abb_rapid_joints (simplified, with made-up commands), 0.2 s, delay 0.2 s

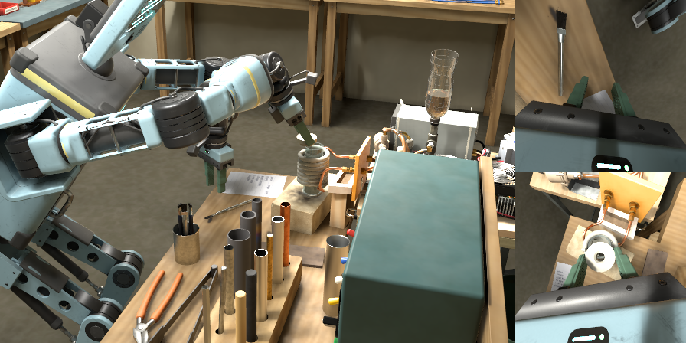R joints 142 9 -94 76 83 -73 -130, 657 32 229, 48 16 -86, 33 -94 1, 50. L joints 118 33 -90 122 83 -90 133, 416 100 43, 0 0 -100, -69 73 0, 44. Torso joints 257. Base. Camera 660 -1429 865, -7 89 -45, 100 9 1
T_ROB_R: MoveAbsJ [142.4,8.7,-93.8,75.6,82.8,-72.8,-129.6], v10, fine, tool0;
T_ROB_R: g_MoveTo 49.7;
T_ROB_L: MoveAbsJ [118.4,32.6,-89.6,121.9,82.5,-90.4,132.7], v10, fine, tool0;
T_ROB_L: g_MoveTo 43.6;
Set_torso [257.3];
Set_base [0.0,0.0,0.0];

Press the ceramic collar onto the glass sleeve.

T_ROB_R: MoveAbsJ [141.3,6.3,-93.6,70.2,82.8,-72.2,-132.6], v150, fine, tool0;
T_ROB_R: g_MoveTo 38.2;
T_ROB_L: MoveAbsJ [118.4,32.6,-89.6,121.9,82.5,-90.4,132.8], v10, fine, tool0;
